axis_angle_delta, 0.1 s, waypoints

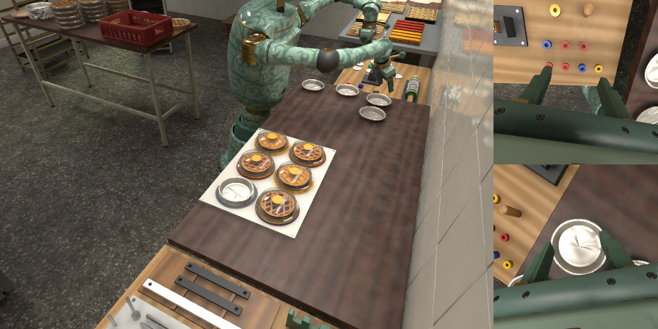R 632 76 95, 30 31 -90, 71 -70 0, 68. L 474 333 139, 9 -1 -100, -17 -99 0, 68. Base. Camera 678 -1430 790, -35 67 -66, 89 46 0

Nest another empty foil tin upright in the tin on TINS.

right position: -0.3 -0.1 -2.1
left position: 0.0 0.0 0.0; rotation: -0.99 -0.09 0.14 0.5
base: 0.0 0.0 0.0
